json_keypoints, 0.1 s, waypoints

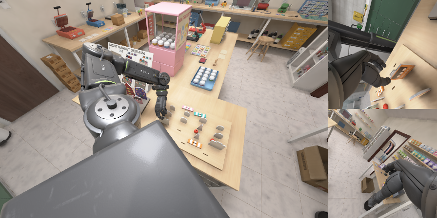R 480 -350 1312, 38 0 -92, 92 0 38, 81, tips 13 -10 103, 18 89 104, 3 90 105, -11 90 102, -24 88 86. L 284 359 938, 21 -38 -90, 88 48 0, 29, tips 13 -18 105, 20 -60 105, 6 -60 106, -9 -34 55, -18 -33 50. Base. Head 57 54. Camera 92 62 1474, 32 50 -80, 84 -55 0
{"right": {"points": [434.0, -349.4, 1423.0, 433.7, -349.5, 1292.8, 526.6, -349.8, 1331.5], "thumb": [12.6, -10.4, 103.3], "index": [17.7, 89.0, 104.3], "middle": [3.3, 89.7, 105.3], "ring": [-10.5, 89.9, 102.2], "little": [-23.7, 87.9, 85.7]}, "left": {"points": [258.8, 405.1, 1046.0, 305.3, 370.7, 938.0, 262.3, 347.3, 938.0], "thumb": [12.8, -18.2, 104.6], "index": [20.2, -59.8, 105.5], "middle": [5.7, -59.7, 105.7], "ring": [-8.6, -33.9, 55.2], "little": [-18.2, -32.6, 49.8]}, "base": [0.0, 0.0, 0.000], "head": [0.994, 0.935]}

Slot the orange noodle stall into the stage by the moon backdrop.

{"right": {"points": [435.2, -349.5, 1423.8, 433.0, -349.3, 1293.7, 526.4, -349.1, 1331.1], "thumb": [12.5, -10.3, 103.3], "ring": [-10.6, 89.9, 102.2]}, "left": {"points": [259.0, 405.8, 1027.5, 300.5, 368.8, 919.5, 267.2, 350.7, 919.5], "thumb": [12.7, -23.7, 104.6], "index": [20.2, -54.3, 105.5], "middle": [5.7, -54.4, 105.7], "ring": [-8.7, -34.0, 55.1], "little": [-18.0, -32.5, 49.8]}, "base": [0.1, 0.1, -0.001], "head": [0.991, 0.935]}
